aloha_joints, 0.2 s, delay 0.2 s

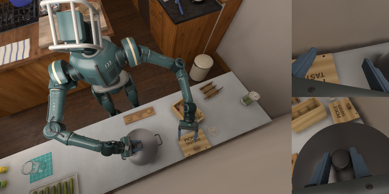R joints 78 22 -94 76 -65 35 -45, 552 61 227, 14 77 -63, 98 -17 1, 37. L joints 42 58 -48 80 -94 32 -22, 622 357 199, 73 -35 -59, -43 -90 1, 88. Torso joints 485. Base. Camera 670 124 1130, -42 9 -90, 35 93 -7
[0.728, 1.018, -0.842, 1.400, -1.645, 0.563, -0.387, 0.80, 1.363, 0.391, -1.647, 1.332, -1.136, 0.610, -0.792, 0.34, 0.485, 0.000, 0.000, 0.000]

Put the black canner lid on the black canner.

[0.727, 1.019, -0.842, 1.401, -1.646, 0.562, -0.386, 0.80, 1.326, 0.385, -1.648, 1.319, -1.145, 0.585, -0.822, 0.22, 0.485, 0.000, 0.000, 0.000]
